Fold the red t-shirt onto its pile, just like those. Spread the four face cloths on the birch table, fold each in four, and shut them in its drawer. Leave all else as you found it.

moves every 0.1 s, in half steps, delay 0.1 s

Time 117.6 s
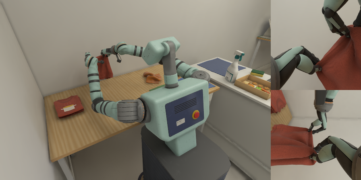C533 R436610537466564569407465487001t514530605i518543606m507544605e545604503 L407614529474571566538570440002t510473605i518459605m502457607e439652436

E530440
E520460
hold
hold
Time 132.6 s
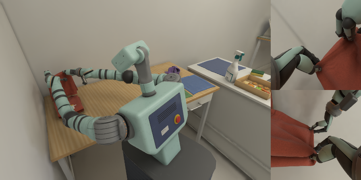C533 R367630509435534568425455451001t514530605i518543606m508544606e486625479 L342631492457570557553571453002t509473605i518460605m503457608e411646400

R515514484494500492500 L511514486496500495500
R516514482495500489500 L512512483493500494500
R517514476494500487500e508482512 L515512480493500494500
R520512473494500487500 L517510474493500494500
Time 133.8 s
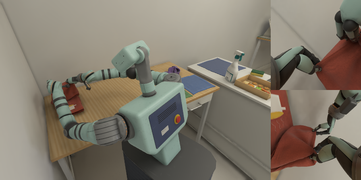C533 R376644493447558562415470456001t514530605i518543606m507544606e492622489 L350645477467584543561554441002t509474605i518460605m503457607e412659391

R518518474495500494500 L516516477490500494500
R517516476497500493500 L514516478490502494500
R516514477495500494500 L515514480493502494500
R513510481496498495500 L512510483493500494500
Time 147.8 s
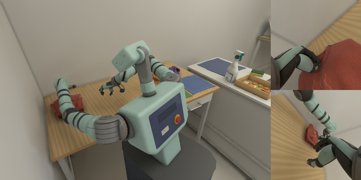C533 R447648462481594528402482495036t513515605i518564605m503563605e522613511 L361672484500600500569500427000t513462600i518454603m503453603e411641402

L498496505t500505502i500499500
L497498508t500513504i501493502m500495501
L497498508
L498496505t500508502
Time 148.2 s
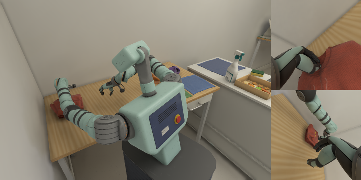C533 R447648462481594528402482495036t513515605i518564605m503563605e522613511 L360672486500600499569500427007t513470603i518451604m503450605e412638405

L498496505
L498496505t500501500
L500496504
L503496501
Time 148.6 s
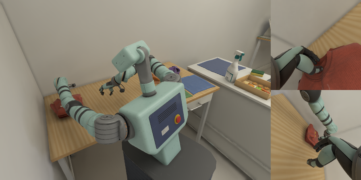C533 R447648462481594528402482495036t513515605i518564605m503563605e522613511 L358672488500600500569500427015t513475605i518447605m503447605e414634409

Lt500499500
hold
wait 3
L506498493
hold
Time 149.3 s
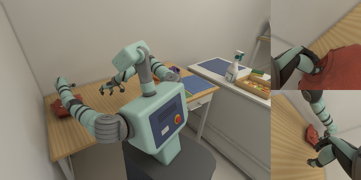C533 R447648462481594528402482495036t513515605i518564605m503563605e522613511 L358672489500600500569500427014t513474604i518447605m503447605e415632410

hold
hold
L506484493
L506472493
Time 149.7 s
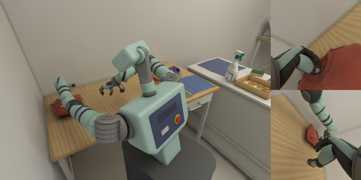C533 R447648462481594528402482495036t513515605i518564605m503563605e522613511 L358672489500600500569500427014t513474604i518447605m503447605e415633410

L506466493
L506466493
L507470492
L510474489
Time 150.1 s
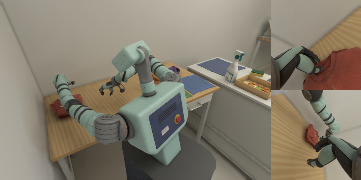C533 R447648462481594528402482495036t513515605i518564605m503563605e522613511 L359665488500600500569500427014t513474604i518447605m503447605e413631408

L515478480
L519482471
L525486464
L525490459
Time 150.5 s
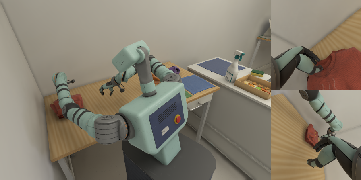C533 R447648462481594528402482495036t513515605i518564605m503563605e522613511 L361662485499600500569500427014t513474604i518447605m503447605e411636404

L525498459
L527508463
L520514473
L513516481e496516482
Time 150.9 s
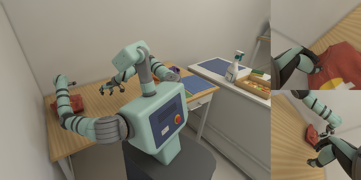C533 R447648462481594528402482495036t513515605i518564605m503563605e522613511 L366662476499600500569501427014t513474604i518447605m503447605e408646395

L508520489
L506524495
L504524498
L503520496
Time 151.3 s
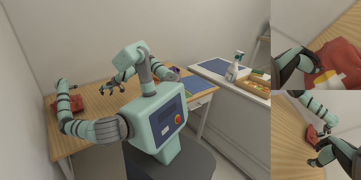C533 R447648462481594528402482495036t513515605i518564605m503563605e522613511 L368667474499600500569500427014t513474604i518447605m503447605e408650392

L503512496
hold
L502498499i499500500
hold
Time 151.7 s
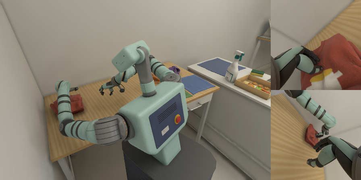C533 R447648462481594528402482495036t513515605i518564605m503563605e522613511 L368670474500600500569500427014t513474604i518447605m503447605e408651391

hold
Lt500501500
hold
hold
L502500499
hold
Li501500500
hold
L501498497
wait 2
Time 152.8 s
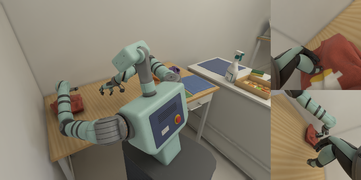C533 R447648462481594528402482495036t513515605i518564605m503563605e522613511 L368670474500600500569500427014t513474604i518448605m503447605e408651391

Lm500500501
L501498502
L500500504
L500500504
L498498505i500499500
L498500505i499498500m500499500
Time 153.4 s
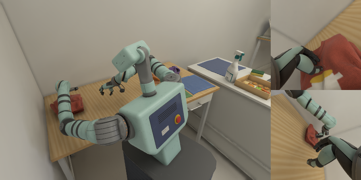C533 R447648462481594528402482495036t513515605i518564605m503563605e522613511 L367670475500600500569500427014t512475604i518448605m503448606e408650393

L498500505
L498500505t501499501m500498500
L498500505t501498500i500498501
L499498507t501497500
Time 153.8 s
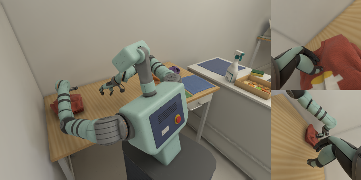C533 R447648462481594528402482495036t513515605i518564605m503563605e522613511 L367671476500600499569500427016t512476605i517448605m503448605e409650393

L498500505
Lt501496499
hold
Li501499500
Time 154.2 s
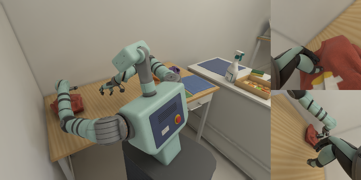C533 R447648462481594528402482495036t513515605i518564605m503563605e522613511 L366671477500600500569500427014t513474605i517447605m503447605e409649395

hold
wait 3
R487498500499500503500t500502500i500499501m500498501 L503492501
R471498498497502504500t500508500i500493501m500493501 L503486501i500500501
R462498498496502506500t500511500i500489500m500490500 L502482499
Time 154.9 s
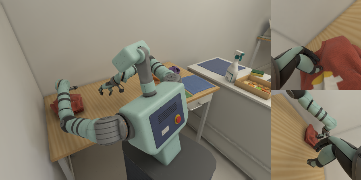C533 R445648462480594528402481495035t513516605i518564605m503562605e522614511 L366670477500600500569500427014t513473604i518446605m503447605e409648395

R458498500495502509500t500505499i500497499m500498499 L503476496502500499500i500501500m500501500
R452500501494502507500t501515496i499490497m500494498 L503474496t500501500m500501500
R445500502494504507500t500502500i500496500m500497500 L502476495
R440502504494504507500t501508498i500493499m500496499 L501478493
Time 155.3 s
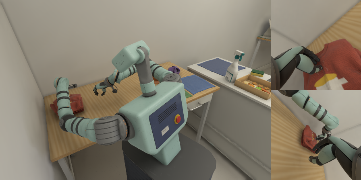C533 R434648463477594524403476498014t513528603i517554604m503555605e517618509 L366666477500600500569500427013t513473604i518447606m503447605e408647395

R435504507494504507500t502516494i500489497m501493498 L501480493t500501500
R426504511494506505500t500497501i500502501m500500501 L503482488
R416506513493508503500t500505499i500497500m500497500 L505482482
R408510517491508504500t498489504i500506503m500503502e452514463 L504484476
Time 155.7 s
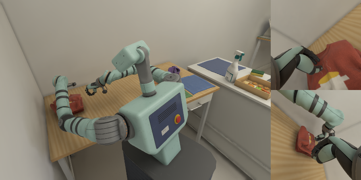C533 R417650465475595520404473504002t514534602i518549604m504551604e509622504 L366662475500600500569500427014t513474604i518447606m503448605e408646394

R409512519491508504500t499493502i500503501 L506486471
R421514520493508503500 L505488469
R437514517495508504500m500501500 L504492471
R454514515497506504500 L506494475
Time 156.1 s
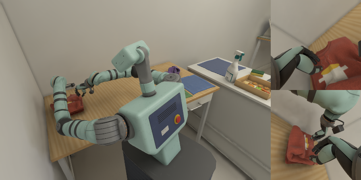C533 R398654469475595516404473512013t513527604i518552605m504553606e498624496 L366660469500600501569500427014t513474604i518447606m503448605e406648390

R468512513497504504500 L506498480
R477512511 L505500482
R480512509501502502500 L504502485
R486512507501504502500 L503504488
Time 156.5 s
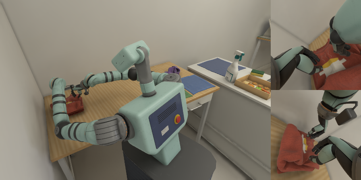C533 R390657472474595515405472515014t513526604i518553605m504553605e494626490 L367660465500600500569500427014t513474604i518447606m503448605e405650386

R491512504 L504506489
R497510504 L505506491
R501508502 L503504492
hold
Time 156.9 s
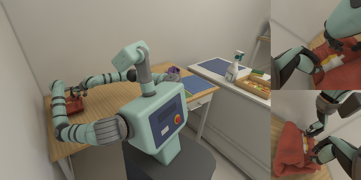C533 R388661473474595516406471516014t513526604i518553605m504553605e492628488 L367662462500600500569500427014t513474604i518447606m503448605e405652384

L504498498
hold
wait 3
L501496502
R504496500 L502496504
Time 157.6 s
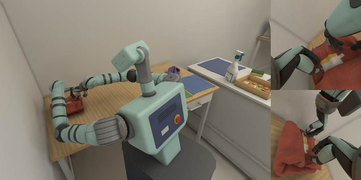C533 R388661473474595516406471516014t513526604i518553605m504553605e492628488 L367663462500600500569500427014t513474604i518447606m503448605e405653383

hold
hold
R504502498497500499500 L504498498
R505508496496500495500 L505504496
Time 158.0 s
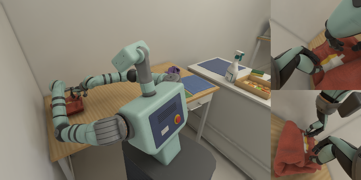C533 R388661473474595516406471516014t513526604i518553605m504553605e492628488 L367663463500600500569500427014t513474604i518447606m503448605e405653383

R504510494497500493500 L507506492
R505510491497500493500 L508506489
R506506488495500494500 L510502489
R507500488496500495500 L511498486498500501500
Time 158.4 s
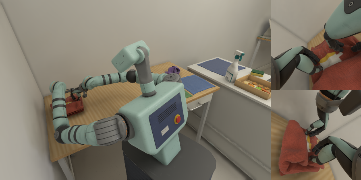C533 R388664471478597513404476517014t513526604i518553605m504553605e491629487 L367665461500600500569500427014t513474604i518447606m503448605e405654382

R511498486497500495500 L512496483
R514498482497500495500 L514496482497500499500
R514496482498500496500 L515496480496500497500
R516496482496500497500 L516496477496500497500
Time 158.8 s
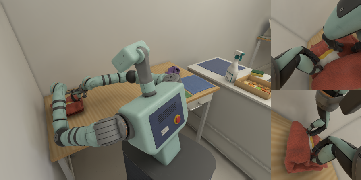C533 R390665468482598510403481517014t513526604i518553605m504553605e490629486 L369665458500600499569499427014t513474604i518447606m503448605e405656379

R515496480496500497500 L517496479496500495500
R514498478498500496500 L515496480496502495500
R515496480e496494497 L513496481496500497500
R512496483 L512494483496500497500
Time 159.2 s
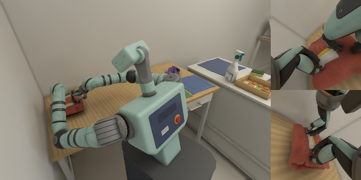C533 R393665464485598509403483518014t513526604i518553605m504553605e490629486 L372665453503600496568495427014t513474604i518447606m503448605e405657376

L509494491
R505498497 L505496497
hold
hold
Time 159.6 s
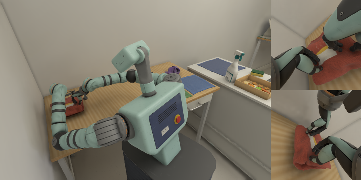C533 R394665461485598509403484518014t513526604i518553605m504553605e491628486 L374665451504600495568493427014t513474604i518447606m503448605e404657375

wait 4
B493502500
B480506500
B469509500
B466510500
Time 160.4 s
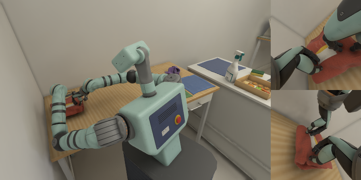C533 R395666459485599508403484518014t513526604i518553605m504553605e493628483 L375666449505600494568493427014t513474604i518447606m503448605e406657371

B473508500
B487503500
hold
hold
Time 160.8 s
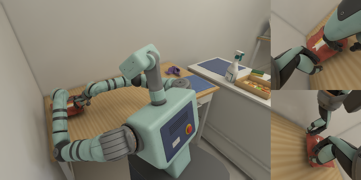C533 R403663446485598510403483517014t513526604i518553605m504553605e498628472 L382663435504600496568494427014t513474604i518447606m503448605e412657361

hold
hold
hold
hold
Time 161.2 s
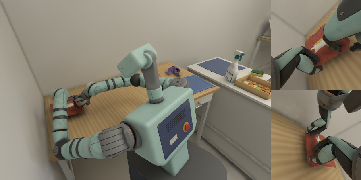C533 R401665448485599508403484518014t513526604i518553605m504553605e498628473 L381665438504600495568493427014t513474604i518447606m503448605e412657361

hold
hold
hold
R513486500501500502500 L505486497501500502500
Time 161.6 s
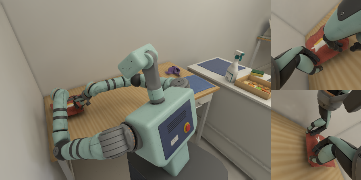C533 R401665448485599509403484518014t513526604i518553605m504553605e498628473 L381665438504600495568493427014t513474604i518447606m503448605e412657361

R523476502 L506478499504500503500
R530470503501500502500 L508472503504500503500
R537468503502500504500 L508470503504500503500
R542468504 L508470503504500503500
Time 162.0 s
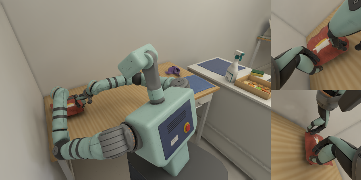C533 R405661449484598509403482517014t513526604i518553605m504553605e501627476 L382662438503600497568496427014t513474604i518447606m503448605e412656362

R549468506503500501500 L508470503504498503500
R556470507 L508472503504500505500
R563474506500500500500 L508476503504500505500
R567478506500502500500 L508478503504500503500
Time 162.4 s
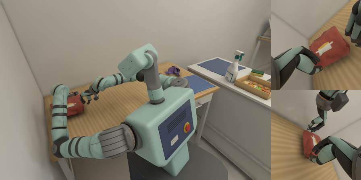C533 R415655450482598511403480517014t513526604i518553605m504553605e507624483 L383656439500600500569500427014t513474604i518447606m503448605e411654362

R574480507 L508478503504500503500
R579480507499504498500 L506480504504500503500
R582482505497506499500 L504482505504500503500
R584484504 L504484505504500503500
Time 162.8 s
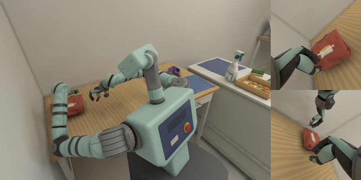C533 R431651451482598511404480519014t513526604i518553605m504553605e517622491 L384652440498600502569503427014t513474604i518447606m503448605e410653363

R585486506499504498500 L506486504
R582490505499506498500 L506488504501500502500
R577492503499506498500 L504492505503500501500
R568494503497506499500 L504494505503500501500
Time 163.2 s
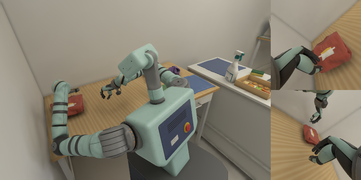C533 R449648453481598511405479523014t513526604i518553605m504553605e530618498 L384650441497600504569505427014t513474604i518447606m503448605e410652364

R556496502 L501494502
R534498502 L500494500501500502500
L502496499
hold
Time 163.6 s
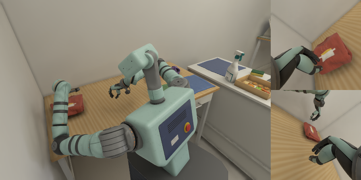C533 R461648453481598510405479525014t513526604i518553605m504553605e538616501 L384649442496600505569507428014t513474604i518447606m503448605e410652364

R501496497500502500500
hold
hold
hold
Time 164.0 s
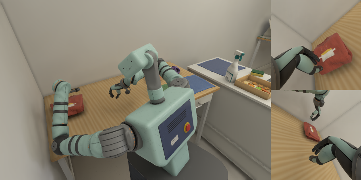C533 R461648453482598511406480526014t513526604i518553605m504553605e538615501 L384649442496600505569507428014t513474604i518447606m503448605e410652364

hold
hold
R499498498
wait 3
R482498500498502501500t500494500i500506500m500506500 L501496497t500506500i500495500m500494500
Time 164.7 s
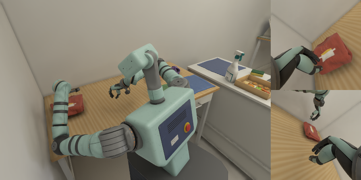C533 R461648453482598510406480526014t513526604i518553605m504553605e538616501 L384649442496600505569507428014t513474604i518447606m503448605e410652364

R461500503496504500500t500489500i500511500m500511500 L499498498499500498500t500511500i500489500m500489500
R449500504494506501500t500486500i500514500m500514500 L495500498496502497500t500515500i500485500m500485500
R443500505492506502500 L495500498
R438502505490508502500 L495500498497502499500m500493500
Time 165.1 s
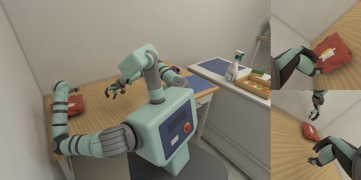C533 R453648454482598508406481529032t513517604i518562605m504562605e533617499 L383649442497600504568505427032t513483604i518438606m503438605e410651364

R434504505490508502500 L495500498496502497500
R430506507491508504500 L495502498
R430506507489510505500 L495504498497502499500
R429508505488510503500 L492506497497502499500
